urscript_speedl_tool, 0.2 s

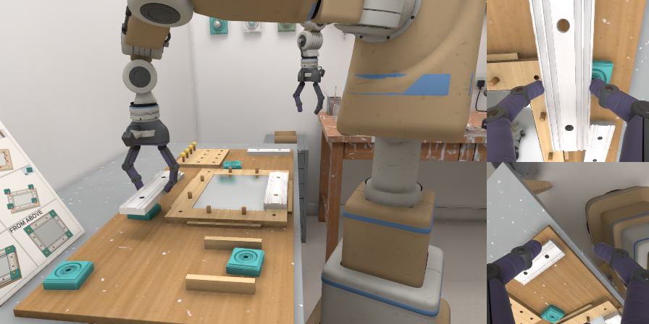R 229 203 1242, 0 100 0, 66 0 -75, 57, tips 0 -37 146, 0 36 147. L -207 274 705, 0 100 -1, -99 0 16, 46, tips 0 31 146, 0 -32 146. Base. Camera 374, -1 30 95, 100 3 0

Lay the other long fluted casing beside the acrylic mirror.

speedl(in_tool([0.002, 0.000, 0.000, 0.00, 0.00, 0.00]), a=5) # right
rq_move(140) # right
set_thumb([0.000, 0.000, 0.000]) # right
set_index([0.000, 0.000, 0.000]) # right
speedl(in_tool([-0.223, 0.005, -0.001, -0.01, -0.01, -0.02]), a=5) # left
rq_move(192) # left
set_thumb([0.000, 0.000, 0.000]) # left
set_index([0.000, 0.000, 0.000]) # left
set_base([0.000, 0.000, 0.00])
